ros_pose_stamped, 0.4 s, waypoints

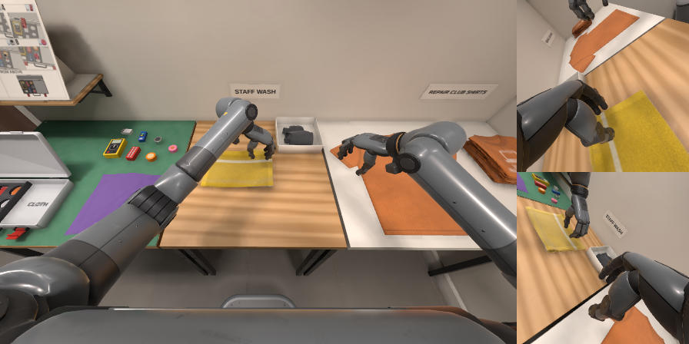R 513 -288 974, 9 5 -99, 86 49 10, 54, tips 17 10 124, 27 80 125, 6 83 124, -16 82 121. L 624 -6 883, -1 8 -100, -15 99 8, 37, tips 17 -20 123, 26 -74 124, 6 -74 125, -15 -74 121. Base. Head 0 53. Camera 125 0 1435, 61 0 -80, 0 -100 0
right_pose: {position: {x: 0.5125, y: -0.2882, z: 0.9742}, orientation: {x: 0.502, y: 0.863, z: 0.045, w: 0.026}}
right_gripper: {position: 0.0544}
right_thumb: {thumb_x: 0.0171, thumb_y: 0.0105, thumb_z: 0.1237}
right_index: {index_x: 0.0265, index_y: 0.0797, index_z: 0.1246}
right_middle: {middle_x: 0.0056, middle_y: 0.0829, middle_z: 0.1244}
right_ring: {ring_x: -0.0158, ring_y: 0.0823, ring_z: 0.1209}
left_pose: {position: {x: 0.6245, y: -0.0061, z: 0.8826}, orientation: {x: 0.075, y: -0.996, z: -0.041, w: 0.001}}
left_gripper: {position: 0.0373}
left_thumb: {thumb_x: 0.0166, thumb_y: -0.0198, thumb_z: 0.1235}
left_index: {index_x: 0.0260, index_y: -0.0737, index_z: 0.1245}
left_middle: {middle_x: 0.0056, middle_y: -0.0735, middle_z: 0.1248}
left_ring: {ring_x: -0.0150, ring_y: -0.0740, ring_z: 0.1209}
base: {forward: 0.0000, left: 0.0000, turn_left: 0.000}
head: {pan: 0.001, tilt: 0.920}

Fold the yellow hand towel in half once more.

right_pose: {position: {x: 0.5061, y: -0.3024, z: 0.9756}, orientation: {x: 0.507, y: 0.860, z: 0.044, w: 0.027}}
right_gripper: {position: 0.0449}
right_thumb: {thumb_x: 0.0171, thumb_y: 0.0155, thumb_z: 0.1237}
right_index: {index_x: 0.0265, index_y: 0.0762, index_z: 0.1247}
right_middle: {middle_x: 0.0056, middle_y: 0.0779, middle_z: 0.1244}
right_ring: {ring_x: -0.0158, ring_y: 0.0778, ring_z: 0.1209}
left_pose: {position: {x: 0.6304, y: -0.0394, z: 0.8762}, orientation: {x: 0.032, y: -0.998, z: -0.048, w: 0.000}}
left_gripper: {position: 0.0376}
left_thumb: {thumb_x: 0.0167, thumb_y: -0.0193, thumb_z: 0.1235}
left_index: {index_x: 0.0257, index_y: -0.0731, index_z: 0.1244}
left_middle: {middle_x: 0.0056, middle_y: -0.0733, middle_z: 0.1248}
left_ring: {ring_x: -0.0148, ring_y: -0.0737, ring_z: 0.1211}
base: {forward: -0.0001, left: 0.0000, turn_left: 0.000}
